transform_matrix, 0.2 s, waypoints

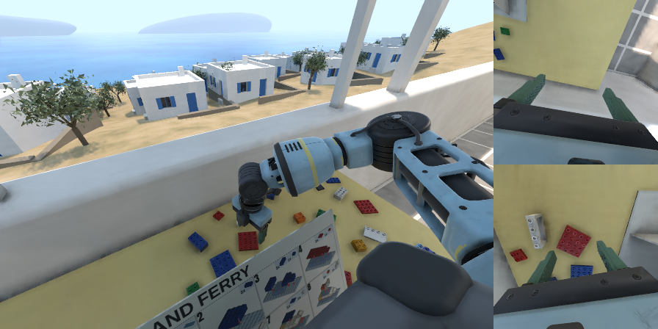R 483 -231 66, 1 0 -100, -97 -26 -1, 77. L 463 368 398, 1 0 -100, 0 100 0, 110. Base. Head -31 37. Camera 199 -45 577, 69 -41 -60, -51 -86 0
right matrix: 0.255 -0.967 0.007 0.483 -0.967 -0.255 -0.001 -0.231 0.003 -0.006 -1.000 0.066; gripper: 0.077
left matrix: -1.000 0.000 0.009 0.463 0.000 1.000 0.001 0.368 -0.009 0.001 -1.000 0.398; gripper: 0.110
base: 0.000 0.000 0.000
head: -0.541 0.642

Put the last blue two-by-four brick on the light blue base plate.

right matrix: 0.280 -0.960 0.007 0.510 -0.960 -0.281 -0.001 -0.182 0.003 -0.006 -1.000 0.065
left matrix: -1.000 0.000 0.009 0.463 0.000 1.000 0.000 0.368 -0.009 0.000 -1.000 0.399
head: -0.540 0.642
